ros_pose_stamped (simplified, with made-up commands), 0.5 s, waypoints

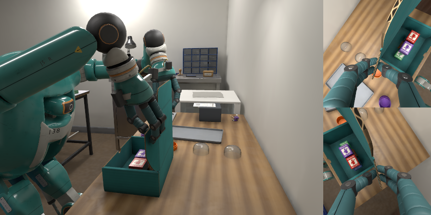R 616 -275 179, 24 30 -92, 90 -43 10, 0, tips 0 -8 145, 12 6 146, -12 9 147. L 599 -12 184, 30 -27 -92, -82 -56 -11, 0, tips 0 7 145, 12 -6 147, -12 -10 147. Base. Camera 772 -741 363, -26 93 -24, 96 26 -2
right_pose: {position: {x: 0.6162, y: -0.2745, z: 0.1788}, orientation: {x: -0.824, y: -0.532, z: -0.185, w: 0.061}}
right_gripper: {position: 0.0000}
right_thumb: {thumb_x: 0.0000, thumb_y: -0.0078, thumb_z: 0.1447}
right_index: {index_x: 0.0115, index_y: 0.0057, index_z: 0.1457}
right_middle: {middle_x: -0.0115, middle_y: 0.0092, middle_z: 0.1471}
left_pose: {position: {x: 0.5987, y: -0.0116, z: 0.1838}, orientation: {x: 0.859, y: -0.469, z: 0.201, w: 0.046}}
left_gripper: {position: 0.0000}
left_thumb: {thumb_x: 0.0000, thumb_y: 0.0073, thumb_z: 0.1453}
left_index: {index_x: 0.0115, index_y: -0.0056, index_z: 0.1467}
left_middle: {middle_x: -0.0115, middle_y: -0.0101, middle_z: 0.1468}
base: {forward: 0.0000, left: 0.0000, turn_left: 0.000}

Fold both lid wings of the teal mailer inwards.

right_pose: {position: {x: 0.6017, y: -0.2656, z: 0.1777}, orientation: {x: -0.908, y: -0.367, z: -0.196, w: 0.055}}
right_thumb: {thumb_x: 0.0000, thumb_y: 0.0030, thumb_z: 0.1387}
right_index: {index_x: 0.0115, index_y: -0.0010, index_z: 0.1428}
right_middle: {middle_x: -0.0115, middle_y: -0.0035, middle_z: 0.1420}
left_pose: {position: {x: 0.5860, y: -0.0227, z: 0.1826}, orientation: {x: 0.929, y: -0.301, z: 0.209, w: 0.040}}
left_thumb: {thumb_x: 0.0000, thumb_y: -0.0057, thumb_z: 0.1389}
left_index: {index_x: 0.0115, index_y: 0.0049, index_z: 0.1419}
left_middle: {middle_x: -0.0115, middle_y: 0.0021, middle_z: 0.1417}
